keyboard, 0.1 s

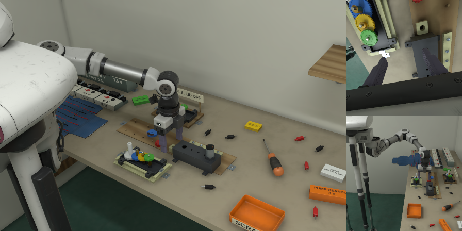R -54 801 1063, 0 100 -1, 60 1 80, 74. Camera 892, -3 55 84, 100 6 0

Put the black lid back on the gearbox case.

> d21 f5 s2
